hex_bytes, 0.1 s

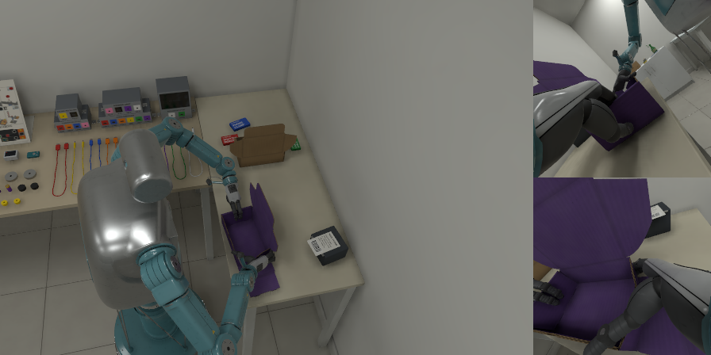R 35 1547 866, -34 51 79, 94 25 24, 96, tips 25 -35 108, 21 125 111, 5 126 112. L -35 1550 1039, 20 84 -51, -31 55 78, 16, tips 15 -33 123, 22 -63 125, 5 -64 125. Base. Camera 2387, 5 78 63, 100 -6 0

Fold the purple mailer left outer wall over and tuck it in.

8008008008008008000008008007F38008008008008008007FF7FF81D76B8127EEFD6800800800800800800800800800800800800
